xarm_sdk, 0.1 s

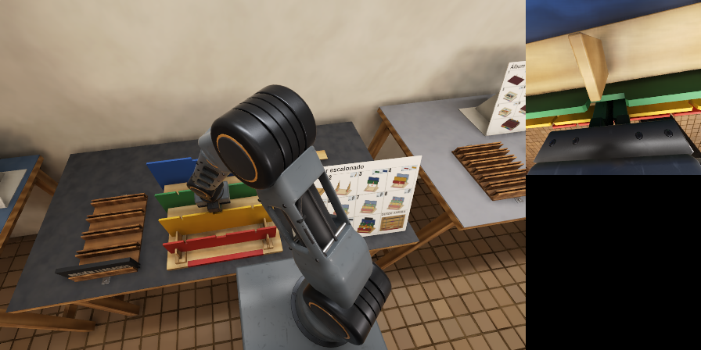R 401 240 181, 21 0 -98, 0 -100 0, 5. Base. Camera 11 155 848, 58 -10 -81, -17 -99 0
arm.set_servo_cartesian([401.4, 240.1, 181.1, -179.9, -12.0, -0.1])
arm.set_gripper_position(48)
base.move(0.0, 0.0, 0.0)

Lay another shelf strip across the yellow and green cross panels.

arm.set_servo_cartesian([401.4, 240.1, 179.0, -179.8, -12.0, -0.1])
arm.set_gripper_position(238)
base.move(-0.2, 0.0, 0.0)
